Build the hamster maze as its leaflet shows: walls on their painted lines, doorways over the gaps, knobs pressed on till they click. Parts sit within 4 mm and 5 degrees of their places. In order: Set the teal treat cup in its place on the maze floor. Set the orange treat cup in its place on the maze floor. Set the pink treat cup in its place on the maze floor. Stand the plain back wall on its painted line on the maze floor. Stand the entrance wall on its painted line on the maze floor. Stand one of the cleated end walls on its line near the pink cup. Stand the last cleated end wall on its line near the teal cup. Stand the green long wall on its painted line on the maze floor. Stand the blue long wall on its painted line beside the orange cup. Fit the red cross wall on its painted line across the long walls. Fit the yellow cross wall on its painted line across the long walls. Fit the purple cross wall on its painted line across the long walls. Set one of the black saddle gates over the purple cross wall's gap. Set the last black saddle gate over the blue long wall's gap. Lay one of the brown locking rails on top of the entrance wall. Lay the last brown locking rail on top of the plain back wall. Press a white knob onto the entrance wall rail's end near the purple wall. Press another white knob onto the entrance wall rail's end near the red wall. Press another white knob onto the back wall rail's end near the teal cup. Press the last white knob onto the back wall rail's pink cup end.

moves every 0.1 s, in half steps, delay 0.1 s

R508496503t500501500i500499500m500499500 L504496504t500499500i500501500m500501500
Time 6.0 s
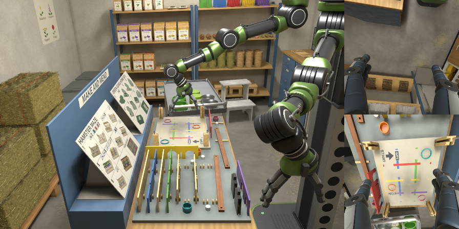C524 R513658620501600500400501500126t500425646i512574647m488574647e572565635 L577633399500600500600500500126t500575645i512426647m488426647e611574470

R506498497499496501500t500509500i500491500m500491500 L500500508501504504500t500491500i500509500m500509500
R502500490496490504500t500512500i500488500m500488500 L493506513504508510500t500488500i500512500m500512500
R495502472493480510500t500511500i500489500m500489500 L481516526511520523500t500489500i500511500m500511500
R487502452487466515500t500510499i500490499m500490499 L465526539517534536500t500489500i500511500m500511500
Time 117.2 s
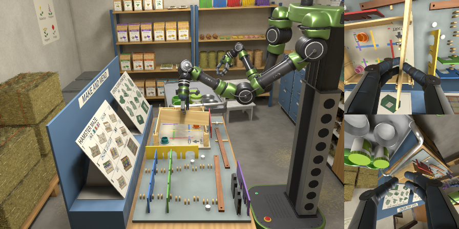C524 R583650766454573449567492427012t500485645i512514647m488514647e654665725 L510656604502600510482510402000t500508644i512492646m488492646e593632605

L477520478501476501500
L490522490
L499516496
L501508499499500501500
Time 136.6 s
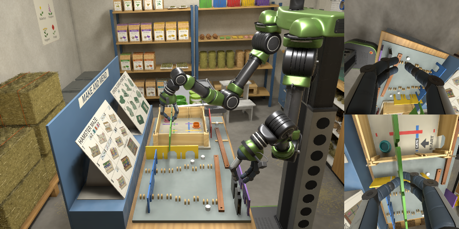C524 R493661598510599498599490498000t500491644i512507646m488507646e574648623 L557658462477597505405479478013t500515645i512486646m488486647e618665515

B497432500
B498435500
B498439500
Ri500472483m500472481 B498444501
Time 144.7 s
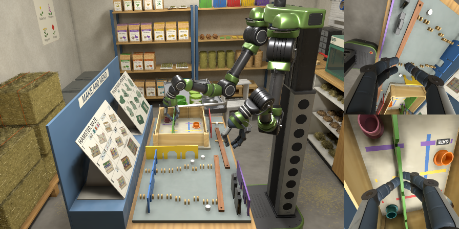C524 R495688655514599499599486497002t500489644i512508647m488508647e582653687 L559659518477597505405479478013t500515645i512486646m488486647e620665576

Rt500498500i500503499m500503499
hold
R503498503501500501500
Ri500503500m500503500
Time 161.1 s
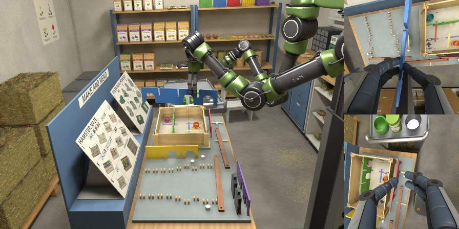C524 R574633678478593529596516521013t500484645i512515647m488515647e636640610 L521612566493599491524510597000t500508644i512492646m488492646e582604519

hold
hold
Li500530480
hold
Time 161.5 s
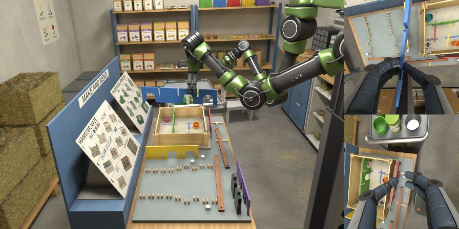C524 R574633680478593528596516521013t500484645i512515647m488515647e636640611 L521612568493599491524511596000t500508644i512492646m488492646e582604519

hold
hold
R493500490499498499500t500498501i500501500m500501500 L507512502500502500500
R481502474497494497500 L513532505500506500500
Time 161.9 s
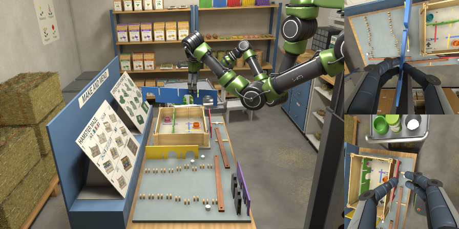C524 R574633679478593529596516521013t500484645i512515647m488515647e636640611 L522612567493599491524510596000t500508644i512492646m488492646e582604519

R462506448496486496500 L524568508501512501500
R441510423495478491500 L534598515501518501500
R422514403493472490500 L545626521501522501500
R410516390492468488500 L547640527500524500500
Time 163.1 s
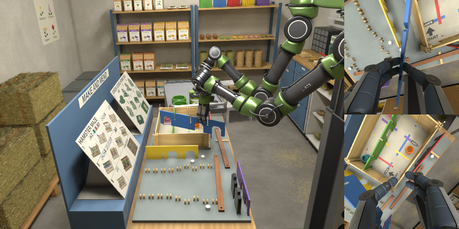C524 R533641631491599511577500563015t500483646i512515647m488515647e616636606 L535655576491599493548511587000t500508644i512492646m488492646e599621516

R402518378498464486500
R403516380499466484500
R410514387499468487500 Lt500472483
R421512401500472489500
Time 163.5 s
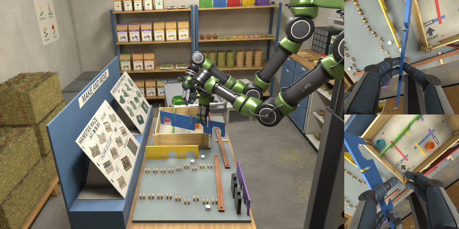C524 R514646607501600508560493580015t500483646i512515647m488515647e597628600 L535656576491599493548510587000t500508644i512492646m488492646e599621516

R444510429500480492500
R466506455500488494500
R484502477499494499500
R493498487 L504498499
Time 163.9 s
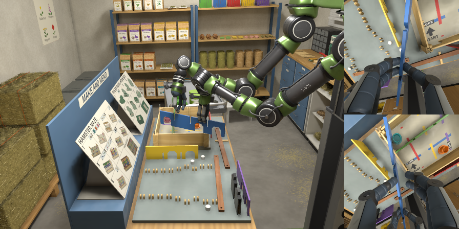C524 R504648595505599509550489586015t500483646i512515647m488515647e590623597 L535656576491599493548510587000t500508644i512492646m488492646e600621516

hold
hold
hold
hold
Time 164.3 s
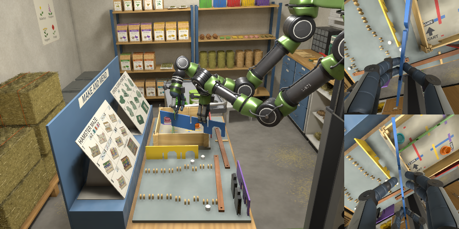C524 R503648594505600509549490587015t500483646i512515647m488515647e589623596 L535656576491599493548510587000t500508644i512492646m488492646e600621516

hold
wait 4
R503498494
hold
Li500531479
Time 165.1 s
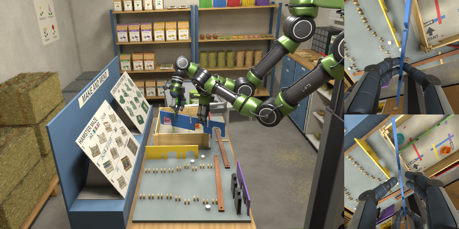C524 R503648593505600508549490587015t500483646i512515647m488515647e589623596 L535656576491599493548510587000t500508644i512492646m488492646e600621516

hold
hold
R502504496503498497500
R500512494506498497500
R500524494
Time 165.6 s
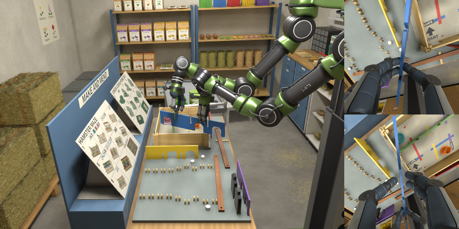C524 R503648593506599509549489587015t500483646i512515647m488515647e589623596 L535656576491599493548510587000t500508644i512492646m488492646e600621516

R502532496504498499500
R503532497
R503524497
R503514497
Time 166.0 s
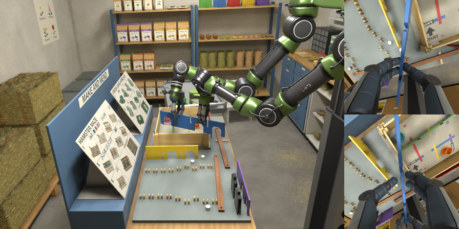C524 R503654593507599512548487587015t500483646i512515647m488515647e590623595 L535656576491599493548510587000t500508644i512492646m488492646e600621516

hold
hold
hold
Rt500505500i500495500m500495500
Rt500506500i500494500m500494500
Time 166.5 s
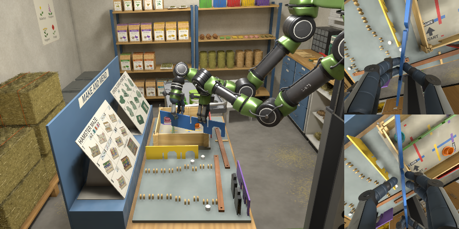C524 R503655593506599512548487587015t500483646i512515647m488515647e590624595 L535656576491599493548510587000t500508644i512492646m488492646e600621516

Rt500506500
Rt500506499i500494499m500494499
Rt500506499i500494499m500494499
Rt500502499i500498499m500498499
Rt500514493i500489495m500489495
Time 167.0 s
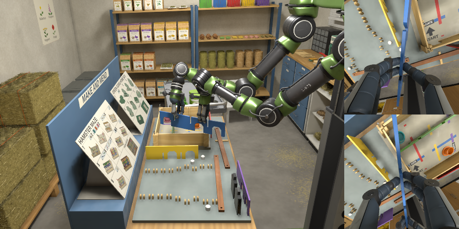C524 R503655593506599512548487587003t500489646i512509647m488509647e590624595 L535656576491599493548510587000t500508644i512492646m488492646e600621516

Rt500527483i500479488m500479488 L503498497501502501500
Rt500535475i500471483m500471483
Rt500533476
Rt500532478i500472484
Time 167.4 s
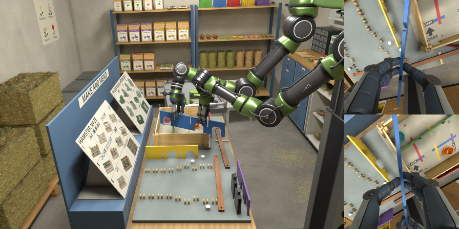C524 R503655593506599512548487587000t500492644i512508646m488508646e590624595 L535656576491599493548510587000t500508644i512492646m488492646e600621516

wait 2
L501496499500500500500t500485493i500517491m500515493
Lt500501500i500501500m500501500
Lt500501500i500499500m500499500
Lt500502500i500497500m500497500
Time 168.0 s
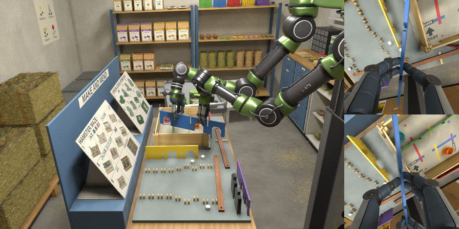C524 R503655593506599512548487587000t500492644i512508646m488509646e590624595 L535655576491599493548510587001t500510645i512492646m488492646e600621516

L503498497t500502499i500496499m500496499
Lt500503499m500496499
Li500497500m500497500
R503498500500502500500 L503496497t500503501i500497501m500497501
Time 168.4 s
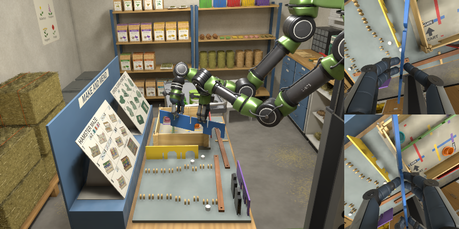C524 R503655593506599512548487587000t500492644i512508646m488509646e590624595 L535655576491599493548510587009t500514644i512487645m488487645e600621516

R507500513500506500500 L503484497i500497501m500497501
R510500531500514500500 L503468497t500502502
R518502566499530499500 L503438497
R525504597497544500500 L501412499t500501500
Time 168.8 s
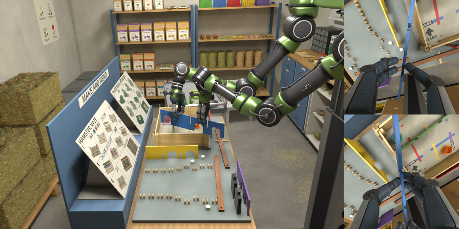C524 R503655596507599511552487584000t500492644i512508646m488508646e591624596 L535652576491599493548510587014t500516645i512485646m488485646e599621516

R533508628497556500500 L490390495503502503500
R540508647497564500500 L475384488507504510500
R541508657497568500500 L448396472514510520500
R541510657497570500500 L422418452518516530500
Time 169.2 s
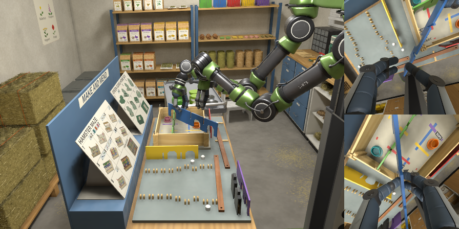C524 R509657619510599506578488562000t500492644i512508646m488509646e596627604 L532634575487599496549510586015t500517645i512485646m488485646e595617518

R539508655497570500500 L400448426517526539500
R538508654497570500500 L392476403514532547500
R538506645499564501500 L394496388511538553500
R534506630499556501500 L400504380508540555500
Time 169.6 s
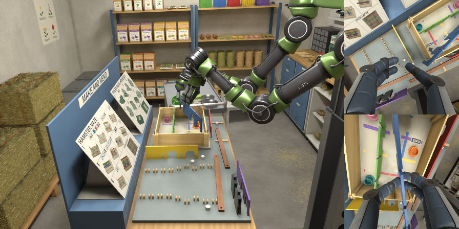C524 R515659647512599499597489524000t500492644i512508646m488509646e600627614 L514625562464593510560515579015t500517645i512485646m488485646e590616512

R528504594500542500500t500531479i500471483m500471483 L406504374507540560500
R518502560500528500500 L412502369505540564500
R510500531501514501500 L422502362501542568500
R507498513501508501500 L435502355496544572500
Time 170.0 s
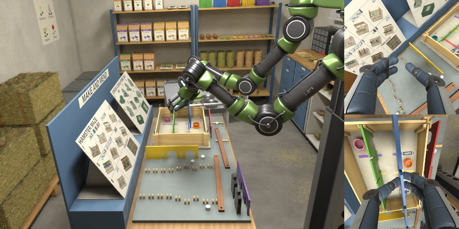C524 R519660664511599495599489499000t500492644i512508646m488508646e601625621 L496626541438574526568536564015t500517645i512485646m488485646e591621497

L452504347491544575500
L471504344485544577500
R501496499 L493504341476546580500
L513502342471546580500
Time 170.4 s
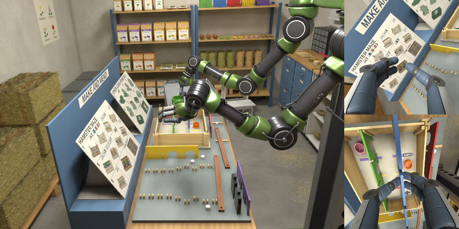C524 R519661665510599495599490497000t500492644i512508646m488508646e602625621 L487626510419539544556573539015t500517645i512485646m488485646e600630480

L534502344464546578500
L553502349458544575500
L571504356451542571500
L585502362446540568500
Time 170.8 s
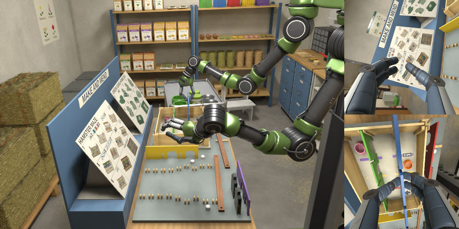C524 R519660665510599495599490497000t500492644i512508646m488508646e601625621 L494626487420516558527596511015t500517645i512485646m488485646e609634472

L596500371442540563500
L604498380437538559500
L609498386435536553500
L615498392432534548500
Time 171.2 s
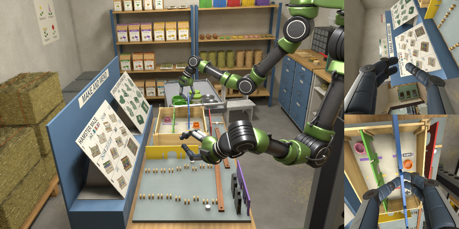C524 R519660665510599495599490497000t500492644i512508646m488508646e601625621 L513626462432512573484593469015t500517645i512485646m488485646e622638466

Rt500530480m500471482 L621498395428534540500
L620496397425532537500
L623496400424532530500
L625494402423530526500
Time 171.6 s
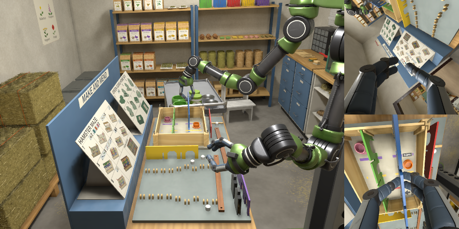C524 R519660665510599495599490497000t500492644i512508646m488508646e601625621 L532626446441528576458569441015t500517645i512485646m488485646e628639464

L625494402420530520500
L623494406422528516500
L614496414428526511500
L600496425436520505500
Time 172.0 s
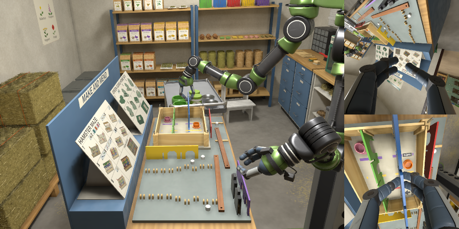C524 R519660665510599495599490497000t500492644i512508646m488508646e601625621 L554626429448556565440531426015t500517645i512485646m488485646e634640462

L575496443452516501500
L552496462467510500500
L527498480483506500500
hold
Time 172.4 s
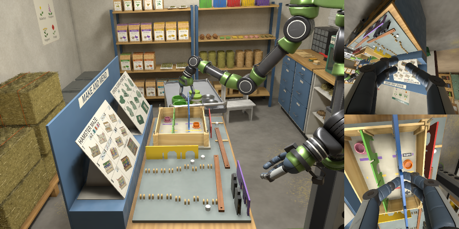C524 R519660665510599495599490497000t500492644i512508646m488508646e601625621 L567626419452572551434509426015t500517645i512485646m488485646e637640460

hold
hold
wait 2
L503500503
hold
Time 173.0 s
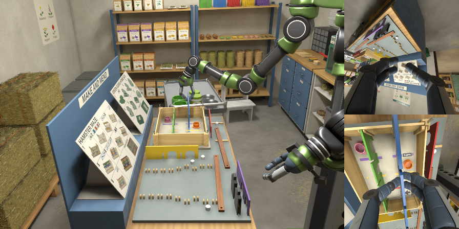C524 R519660665510599496599490497000t500492644i512508646m488508646e601625621 L567626418453573550433508426015t500517645i512485646m488485646e637640460

hold
hold
hold
R503502497506500500500 L503498500
R503506497511500500500
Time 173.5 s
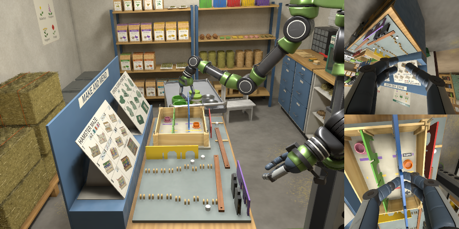C524 R519660665510599496599490497000t500492644i512508646m488508646e601625621 L567626419453573550433508426015t500517645i512485646m488485646e637640461

R502510496511502500500
R503510497
R501512499
R501512499t500530481i500471482m500470482
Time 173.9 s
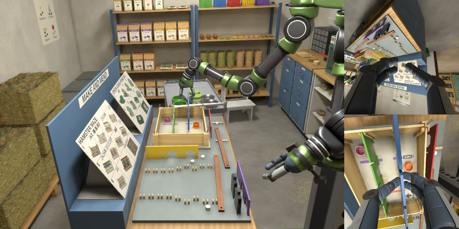C524 R519663665510600501599490495000t500492644i512508646m488508646e602627619 L567626419453573550433508426015t500517645i512485646m488485646e637640461

R501514499
R503514500
R503512500
R501510499
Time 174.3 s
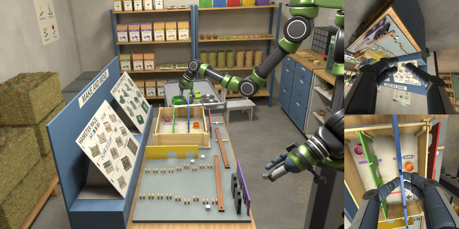C524 R519665665510599501599490495000t500492644i512508646m488508646e603627619 L567626419453573550433508426015t500517645i512485646m488485646e637640461

R501512499499500501500
R501514499496500501500
R504514502
R503514503494500500500
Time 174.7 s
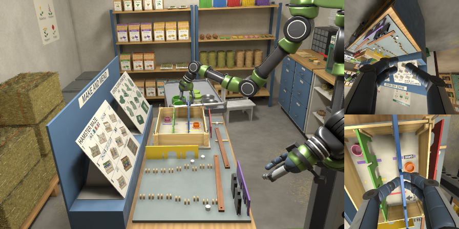C524 R519668664510600500599490496000t500492644i512508646m488508646e603627619 L567626419453573550433508426015t500517645i512485646m488485646e637640461

R503516506494500500500
R501518504494500500500
R504520504
R504522504
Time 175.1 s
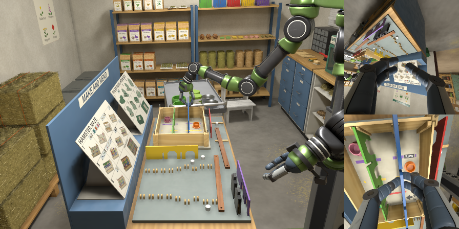C524 R519670665510599497599490496000t500492644i512508646m488508646e603627620 L568626418453573550433508426015t500517645i512485646m488485646e637640461

hold
hold
R503498500
hold
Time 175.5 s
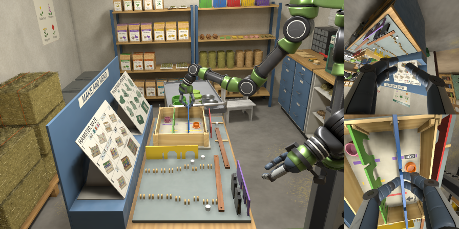C524 R519672665510599496599490496000t500492644i512508646m488508646e603627620 L567626419453573550433508426015t500517645i512485646m488485646e637640461

hold
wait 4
R503498503
hold
hold
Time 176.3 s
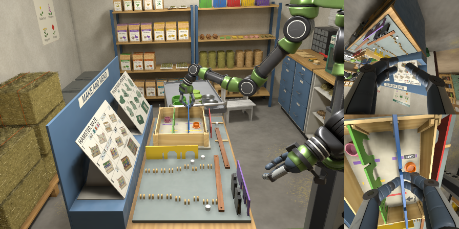C524 R519672665510599496599490496000t500492644i512508646m488508646e603627620 L567626419453573550433508426015t500517645i512485646m488485646e637640461

R503486503
R503472503
R500454503
R501444501
R501446501
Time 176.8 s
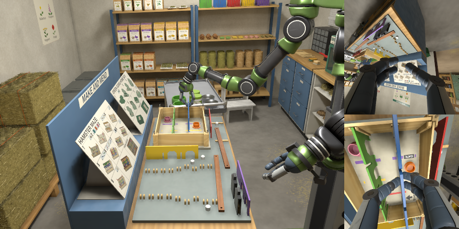C524 R519668665510599496599490496000t500492644i512508646m488508646e602626621 L567626419453573550433508426015t500517645i512485646m488485646e637640461

R504458499
R501472499t500529482i500471482m500470481
R501484499
hold
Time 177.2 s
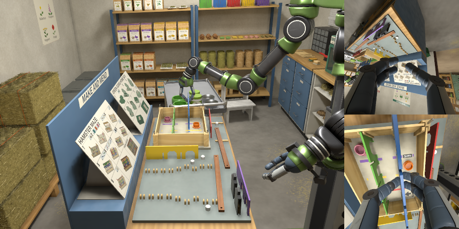C524 R519661666510599497599490496000t500492644i512508646m488508646e601625621 L567626419453573550433508426015t500517645i512485646m488485646e637640461

hold
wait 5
R503500500497500500500
R503504503493500498500
R503512503490500498500
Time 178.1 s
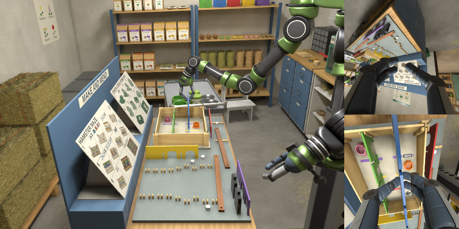C524 R519661666510599496599490496000t500492644i512508646m488508646e601625621 L567626419453573550433508426015t500517645i512485646m488485646e637640461

R504518504489500497500
R504518502
R503512500
R503510500
